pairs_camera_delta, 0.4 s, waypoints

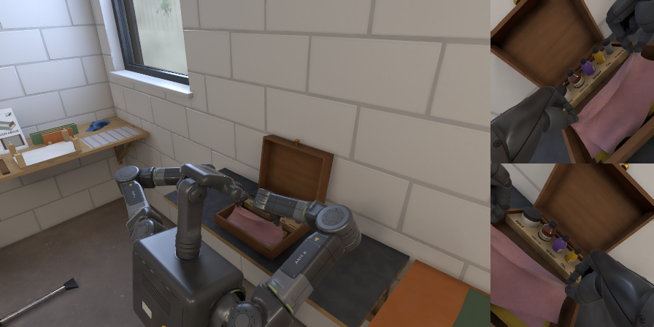R 133 228 1235, 12 82 56, 54 -53 66, 0, tips 12 33 124, 18 45 124, 6 45 63, -10 43 56, -22 42 51. L -32 178 1352, 13 85 51, -83 37 -41, 0, tips 15 -47 125, 15 -61 126, 6 -45 63, -10 -43 56, -22 -42 51. Base. Camera 861, -3 -89 -46

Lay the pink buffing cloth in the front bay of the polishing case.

R: position x=+21 y=+29 z=+37 rotation rx=+4.6 ry=+1.2 rz=-2.8 thumb thumb_x=+5 thumb_y=+19 thumb_z=-6 index index_x=+3 index_y=-15 index_z=-7 middle middle_x=+0 middle_y=-1 middle_z=+1 ring ring_x=+0 ring_y=-1 ring_z=+0 little little_x=+1 little_y=-1 little_z=+1 | L: position x=+28 y=+21 z=+40 rotation rx=+4.0 ry=+2.6 rz=-5.7 thumb thumb_x=+2 thumb_y=-17 thumb_z=-7 index index_x=+3 index_y=+19 index_z=-7 middle middle_x=+0 middle_y=+0 middle_z=+0 ring ring_x=+0 ring_y=+1 ring_z=+0 little little_x=+1 little_y=+0 little_z=+0 | base forward=+0 left=+0 turn_left=+0.0
